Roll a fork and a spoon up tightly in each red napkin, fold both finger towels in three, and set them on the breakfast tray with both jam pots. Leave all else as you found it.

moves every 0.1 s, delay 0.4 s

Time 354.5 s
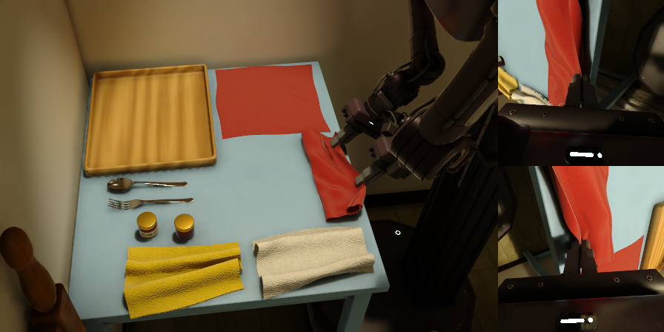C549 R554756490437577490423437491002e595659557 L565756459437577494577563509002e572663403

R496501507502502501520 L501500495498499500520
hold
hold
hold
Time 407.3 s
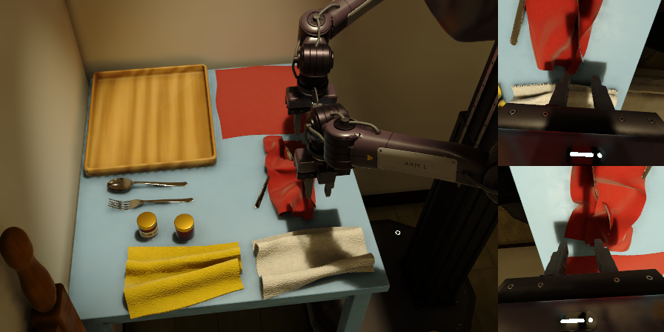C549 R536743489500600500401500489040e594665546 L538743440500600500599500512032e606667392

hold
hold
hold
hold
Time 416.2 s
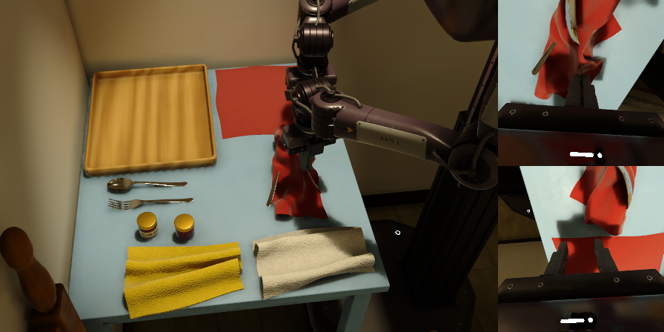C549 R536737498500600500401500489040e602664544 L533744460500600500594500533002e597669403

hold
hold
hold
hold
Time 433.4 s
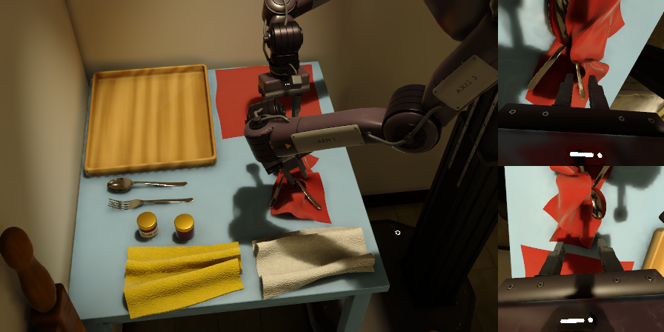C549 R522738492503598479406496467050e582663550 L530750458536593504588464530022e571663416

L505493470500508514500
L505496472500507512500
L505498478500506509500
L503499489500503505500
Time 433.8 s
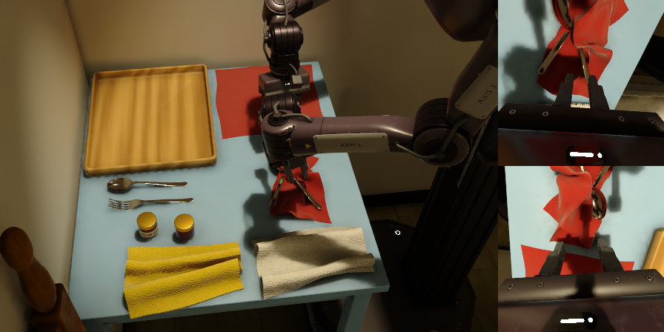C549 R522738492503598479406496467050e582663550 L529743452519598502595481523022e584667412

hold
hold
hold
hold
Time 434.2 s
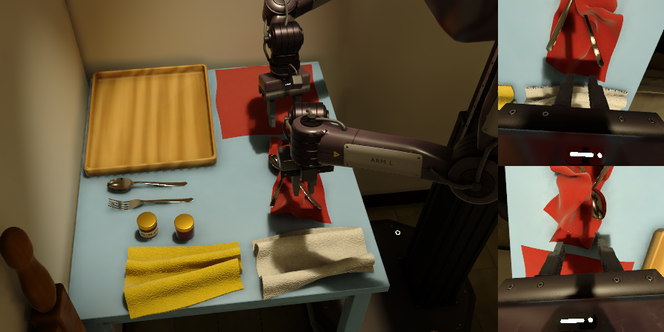C549 R522738491503598479406496467050e582664549 L531741440501600500599499512022e593667393

hold
hold
hold
hold
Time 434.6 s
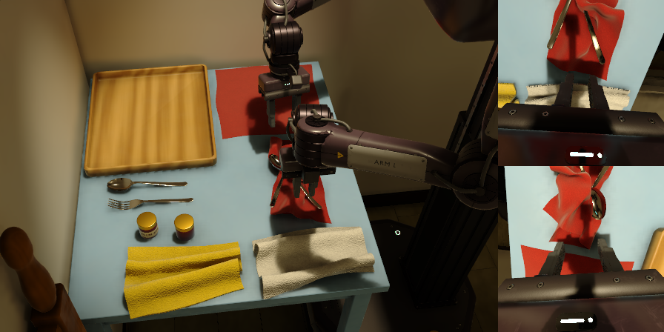C549 R522738492503598479406496467050e582664549 L531741440500600500599500512022e594667391

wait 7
R500503500502503500500 L502500503500496500500
R498507501505505500497 L503501507500491500500
R496511502508508500500 L504502510500487500500
R494514502509510501500 L504503512500484500503
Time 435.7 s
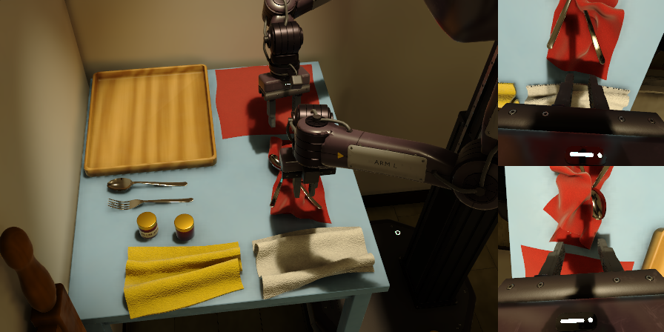C549 R522738492503598479406496467050e582664549 L531741440500600500599500512022e594667391

R495515501509509501500 L503505513500483501500
R495514501508508501497 L503505513500483501500
R496514501507507500500 L503506512500485500500
R498513501505505500500 L503506511500488500500
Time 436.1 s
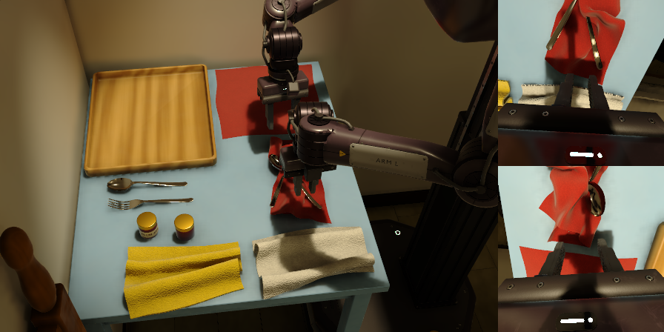C549 R520741492502599486404498474050e581664548 L531742442500600500597500524022e595668393

R500512500 L503507509500490500500
R501512500501501501500 L503508507500492500500
R501511500 L501507506500494501500
R501511500 L501507505500497501500
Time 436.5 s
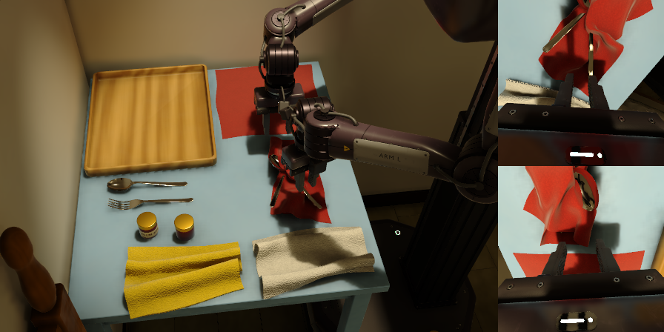C549 R518748493501600498401500486044e578665544 L533744448500600500588500547022e596668395

R500511499 L501509503
R501511500 L500510503
R501509500 L501511502
R501508500 L500511502
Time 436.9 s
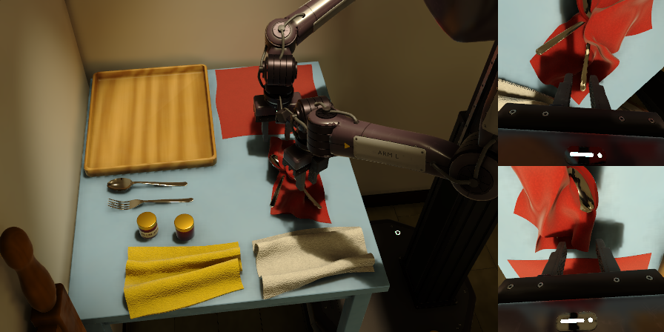C549 R518753493500600500401500488044e576665545 L533748451500600500582500557025e595668396

R501506500 L501510501
R501504499 L501507500
R501502499
hold
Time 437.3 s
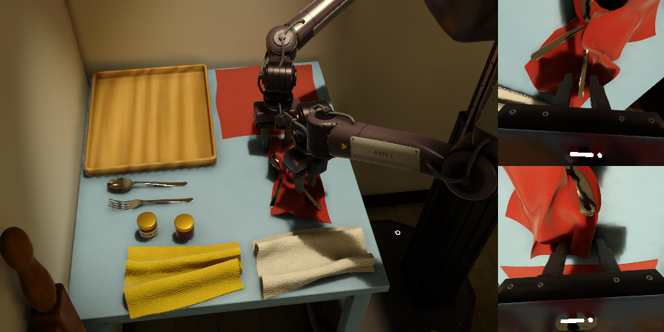C549 R518758493500600500401500488044e574664545 L533753453500600499581500559025e592668396

hold
L500500500
R501502499499500500494 L500500500500499500494
hold
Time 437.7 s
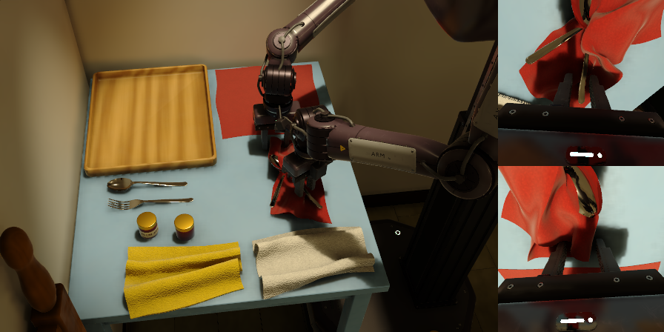C549 R517760493500600500401500488044e574664544 L533756453500600499581500558025e591668396

hold
hold
hold
R501502500500501501494 L501499500501501500494
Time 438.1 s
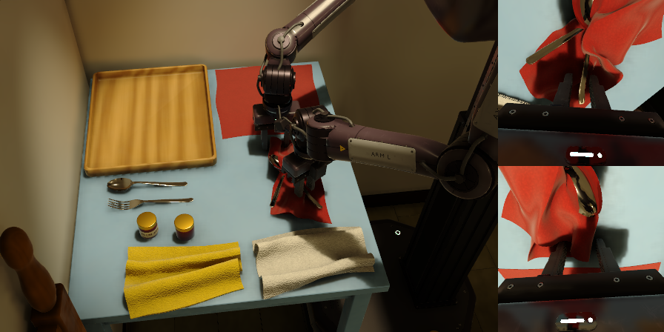C549 R517760493501600500401501488044e574664544 L533756453500600499581500559025e590668396

hold
R501502500500500501494 L501500499500500500496
hold
R501502500500500500494 L500500500500500500497
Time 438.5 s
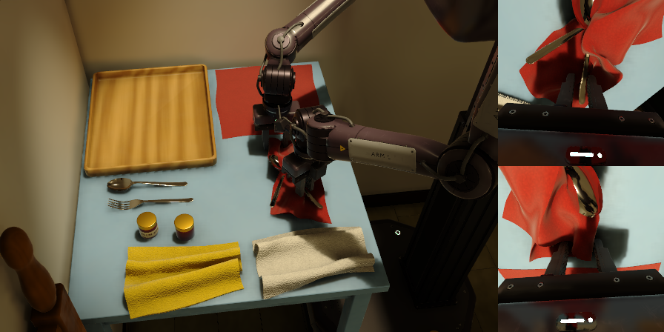C549 R518760493501600500401501488038e573664544 L533756453500600499581500559019e591668396

L500499500
R501502500500500501494
hold
R502502500500500500494
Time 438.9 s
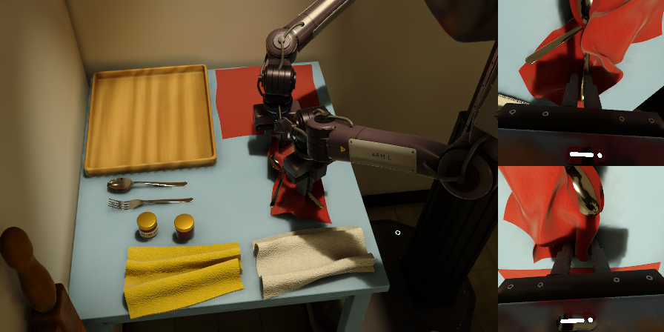C549 R518760493500600500401500488021e574664544 L533756453500600500581500559001e591668396

hold
R502502500500500500497
hold
R503503501500500500497
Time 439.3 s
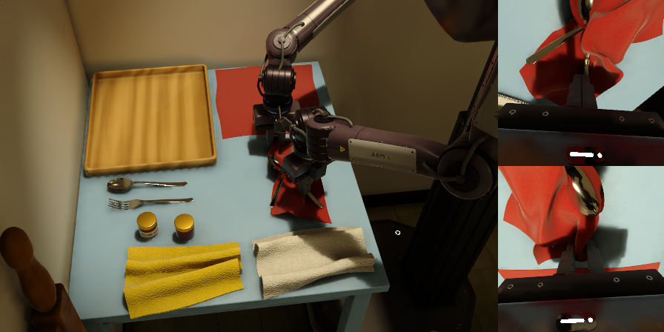C549 R517760493500600500401500488011e574664544 L533756453500600500581500559000e591668396

hold
R503502501500500500497
hold
hold
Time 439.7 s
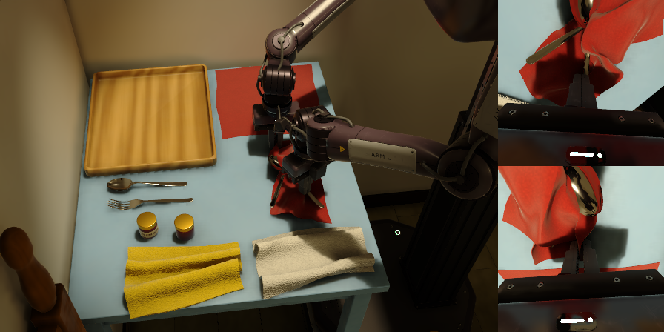C549 R517760493500600500401500488004e573664544 L533756453500600500581500559000e591668396

R502502501
hold
R502502501500500500504
hold
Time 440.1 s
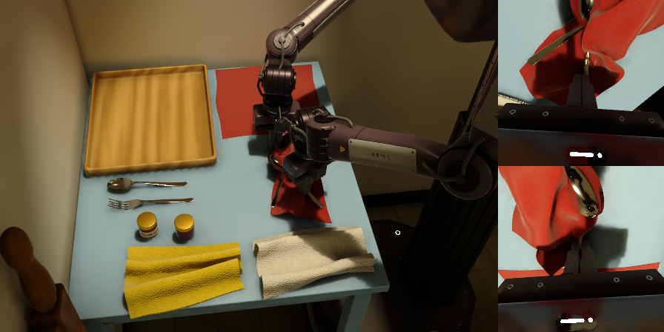C549 R517760493500600500401500488002e574664544 L533756453500600500581500559000e591668396

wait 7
L501500501
hold
hold
hold
L501498499
L502495497
R502501501 L504493495
L505493494
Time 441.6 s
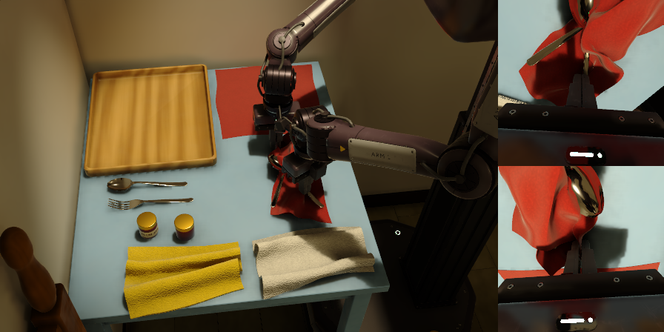C549 R517760493500600500401500488002e574664544 L533756454500600500581500559000e591668396

L505492494
R502500501 L505491494
L506491494
L505492494
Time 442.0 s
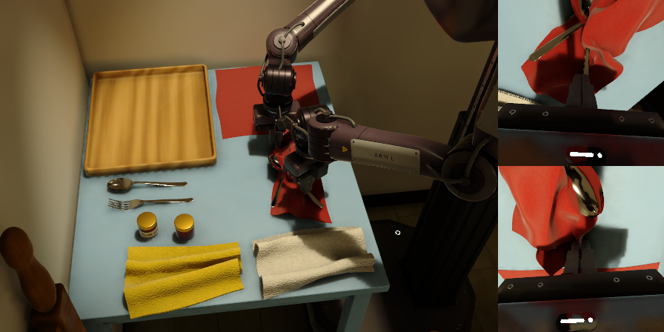C549 R517760493500600500401500488002e574664544 L534754453500600500581500559000e592668395

L504493496
R501499500 L503495497
hold
L501499499
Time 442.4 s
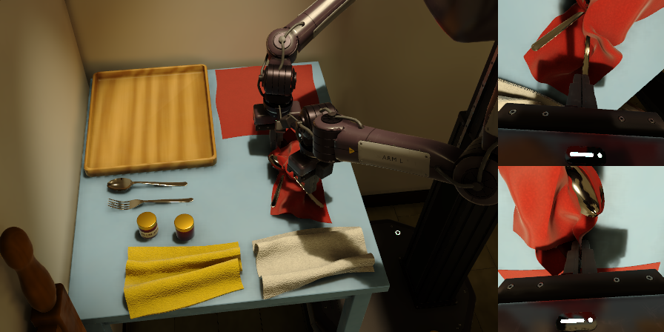C549 R518760493500600500401500488002e574664544 L536751450500600500581500559000e596668394

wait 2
L499502506500498500513
L498504511500497500526
L497506513500497500500
L496508512500497500500
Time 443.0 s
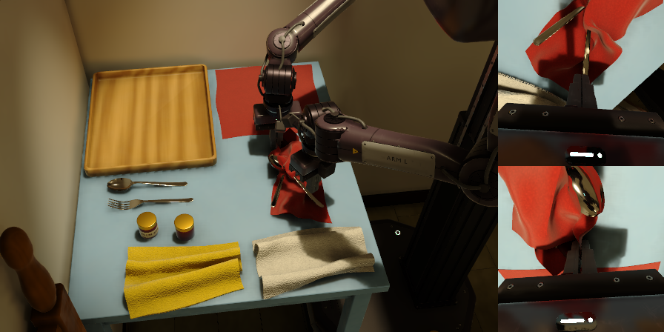C549 R518760493500600500401500488002e574664544 L536748448500600500581500559000e598668393

L498509508
L500510502
L502512500
L501511499
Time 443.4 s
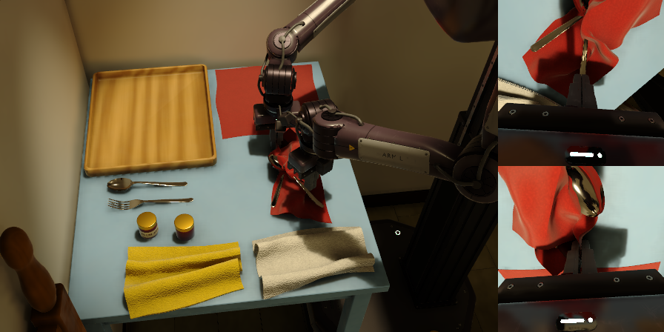C549 R518760493500600500401500488002e574664544 L536750452500600500579500561000e596668395

L501509499
L500507499
L501504500
hold
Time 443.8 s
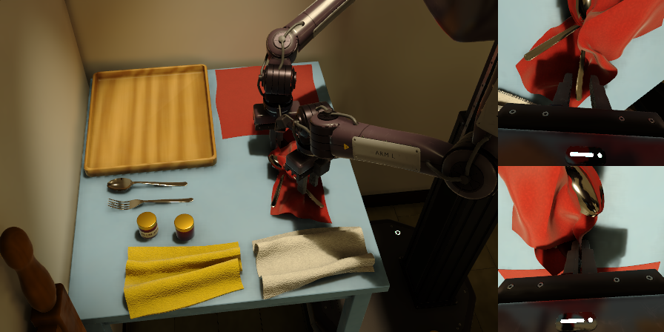C549 R518760493500600500401500488002e574664544 L535755454500600500578500563026e592668397

L501500500
hold
L501500500500500501494
hold
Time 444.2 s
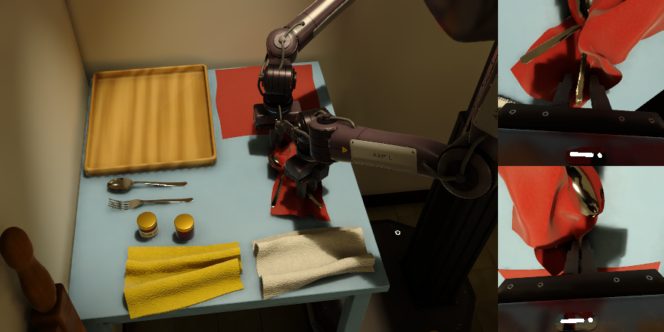C549 R518760493500600500401500488002e574664544 L534758454500600500578500563026e591668397

L500499499500500500500
L500499499
L501500500500500500494
hold
L501500499500500500495
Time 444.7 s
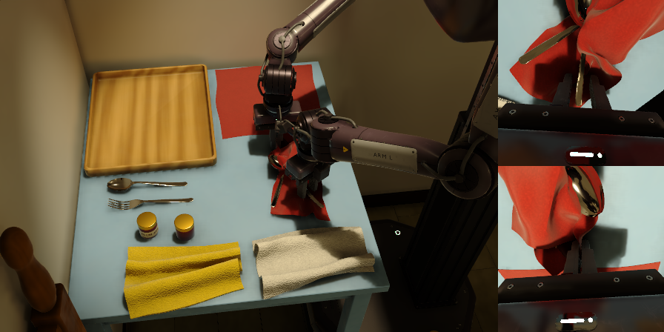C549 R518760493500600500401500488002e574664544 L535758454500600500578500563026e591668396

hold
L501500500500500500497
L501499500
L501499500500500500497
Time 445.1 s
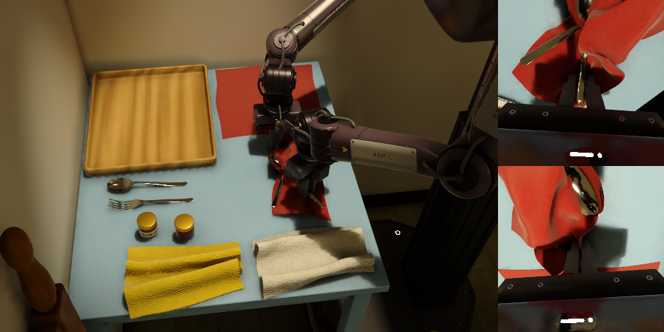C549 R518760493500600500401500488002e574664544 L535758454500600500578500562014e591668396

hold
hold
hold
L502498498
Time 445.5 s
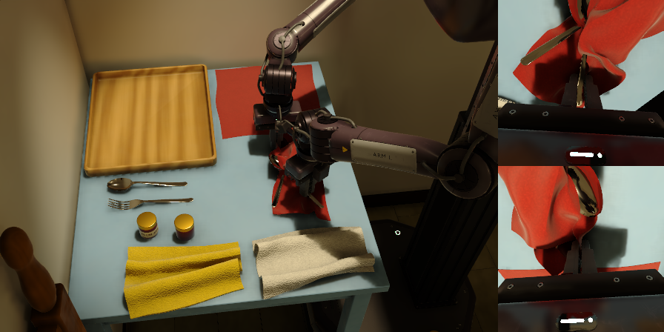C549 R518760493500600500401500488002e574664544 L535758454500600500578500562009e591668397

L503496497
L504493495
L505492494
L506492494
L505491494500500500497
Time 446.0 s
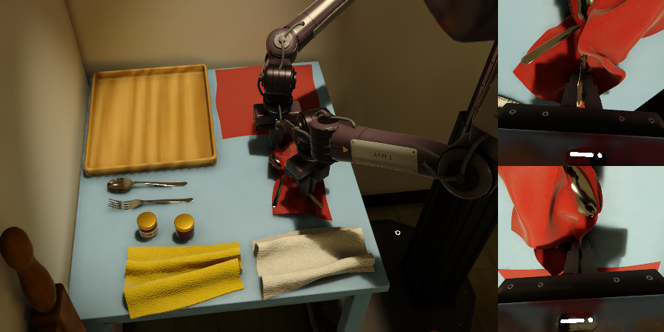C549 R518760493500600500401500488002e574664544 L535758454500600500578500563009e591668396

L505491494
L505491494
L504493495500500500504
L504495496500499500504
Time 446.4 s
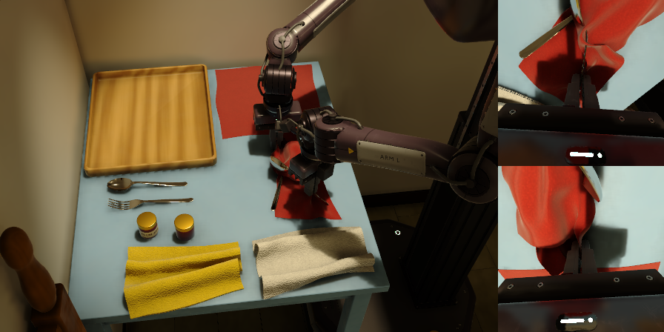C549 R518760493500600500401500488002e574664544 L536755452500600500578500562004e594668394

R501500501
hold
hold
hold
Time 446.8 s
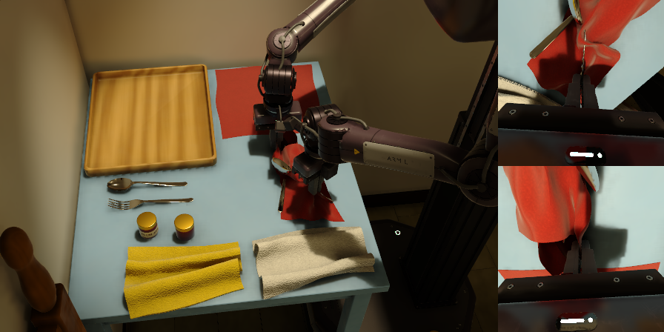C549 R518760493500600500401500488002e574664544 L538752450500600500579500562002e598668393

hold
hold
hold
hold
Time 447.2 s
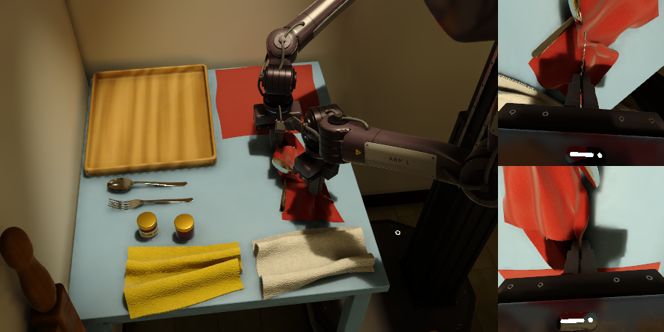C549 R518760493500600500401500488002e574664544 L538751449500600500578500563002e599668393

hold
hold
hold
hold
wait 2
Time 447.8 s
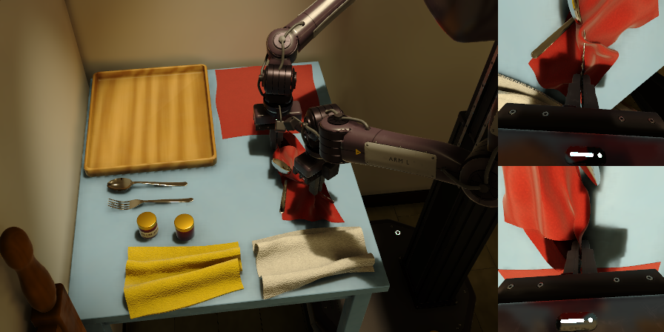C549 R518760493500600500401500488002e574664544 L539751449500600500578500563002e598668393

hold
hold
hold
hold
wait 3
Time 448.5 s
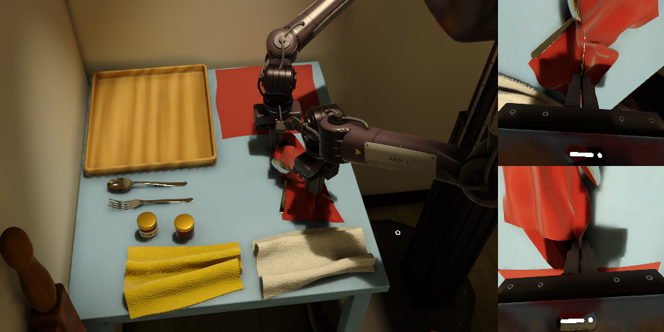C549 R518760493500600500401500488002e574664544 L539751449500600500578500563002e598668393

hold
hold
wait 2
L502495498
L504491496
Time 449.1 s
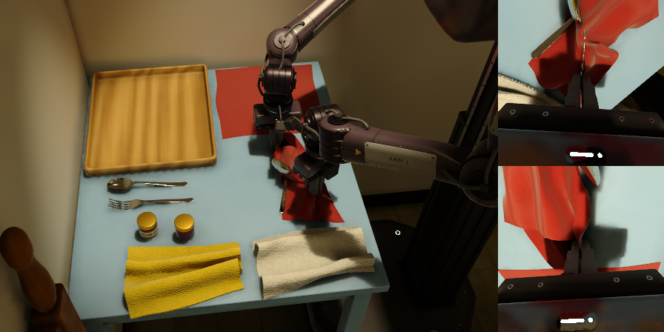C549 R518760493500600500401500488002e574664544 L539751449500600500578500563002e598668393

L505490494
L504491494
L503495496
L502498497
hold
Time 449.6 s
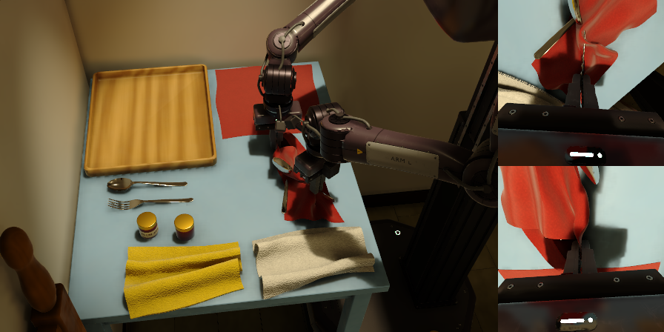C549 R518760493500600500401500488002e574664544 L539749449500600500578499562002e600668392

L501499498499500501500
hold
hold
hold
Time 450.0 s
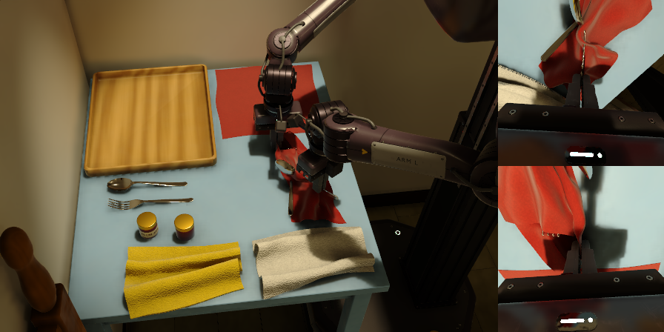C549 R518760492500600499401500488002e574664544 L540747448500600501578499562002e602668392

L502496497
L504492495
L505490493
L505491493
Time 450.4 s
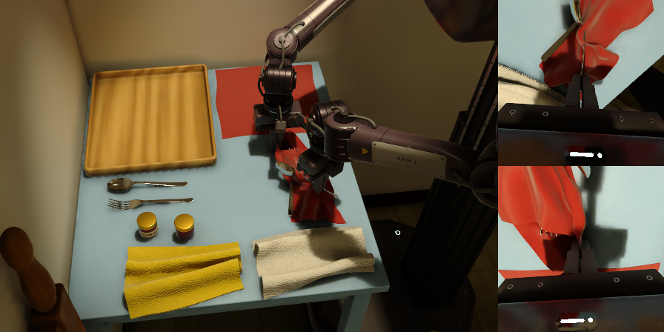C549 R518760492500600499401500488002e574664544 L540747448500600500578500562002e602668391

hold
L502498496
hold
hold
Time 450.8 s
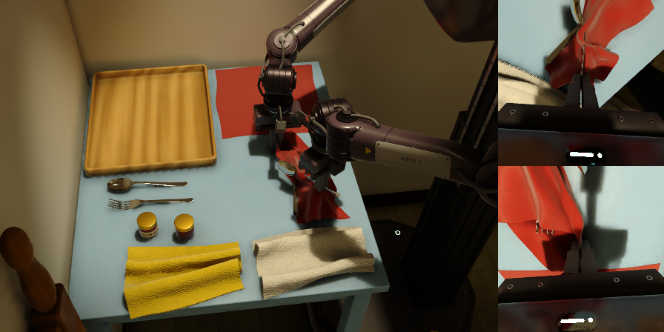C549 R518760492500600499401500488002e574664544 L541744447499600501578500562002e605668391

hold
L502499497
hold
hold
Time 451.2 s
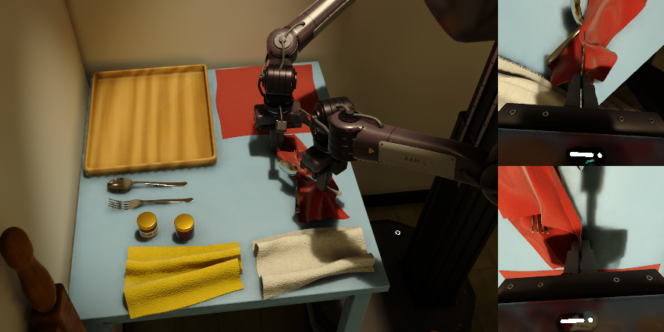C549 R518760492500600499401500488002e574664544 L541743446499600501578500562002e606667391

hold
hold
hold
hold
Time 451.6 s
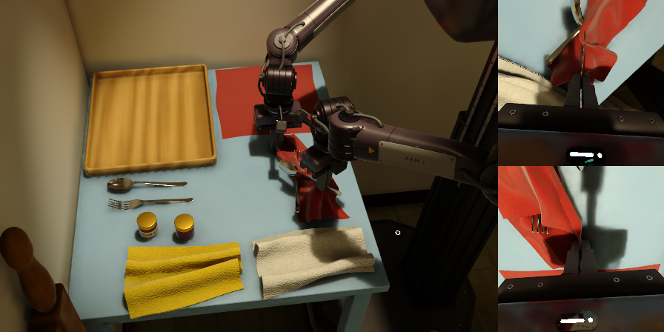C549 R518760492500600499401500488002e574664544 L541743446499600501578500562002e606667392

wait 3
L500500499
L498500501
L496499503
L495499505
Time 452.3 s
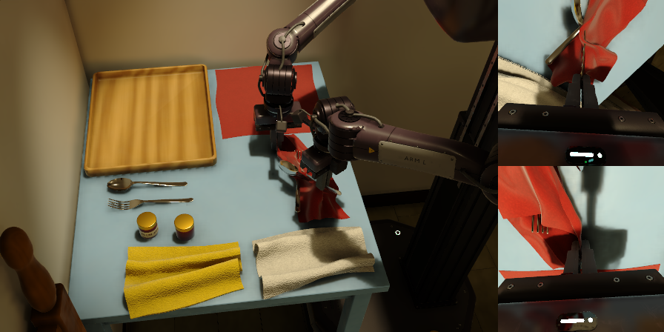C549 R518760492500600499401500488002e574664544 L541743446499600501578500562002e606667392

L496499505
L497499505
hold
hold
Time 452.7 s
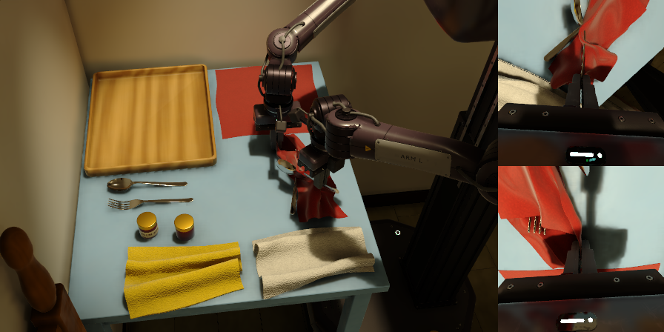C549 R518760492500600499401500488002e574664544 L540743448500600500578500562002e604668393

hold
hold
hold
R501499500500500500528
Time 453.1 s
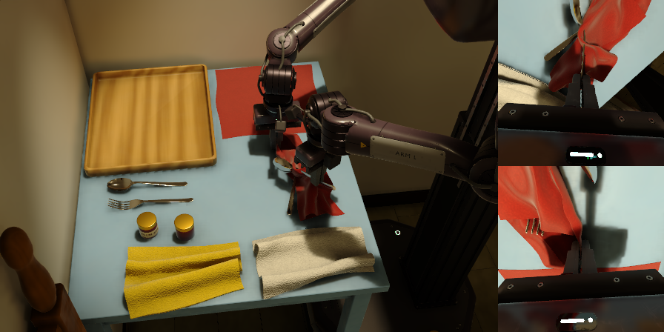C549 R518760493500600500401500488002e574664544 L539743450500600500578500562002e603668395

hold
hold
hold
hold
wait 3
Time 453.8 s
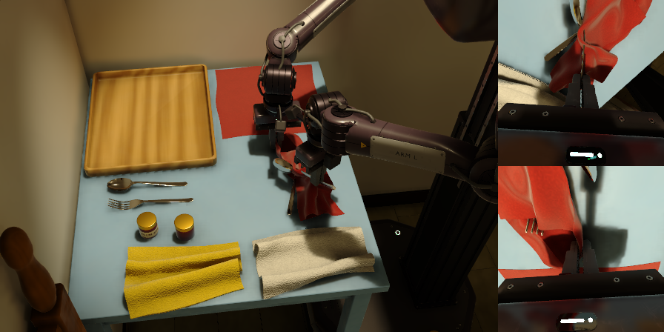C549 R518760493500600500401500488013e574664544 L539743449500600500578500562002e603668395

hold
R500495500
R499490501
R498485501
R497482501
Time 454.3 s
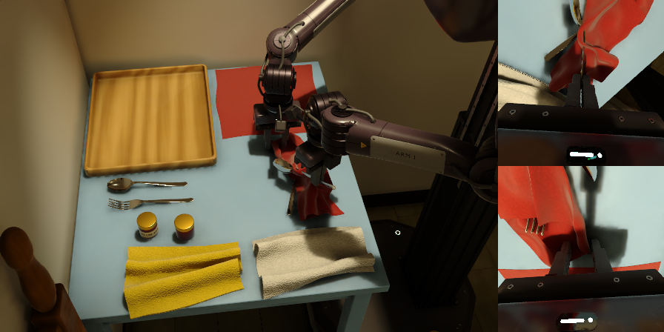C549 R518760493500600500401500488030e574664544 L539743449500600500578501562002e603668394

R496482500
R497484500
R498486499e503503492
R498487498499498499500
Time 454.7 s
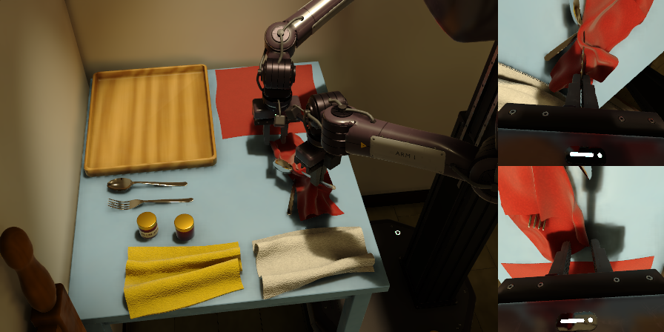C549 R517756493500600500401500488030e575664545 L539743449500600500578500562002e603668395

R498488498498497499500
R497488497498496499500
R498489496497494498500
R499490497496493498500
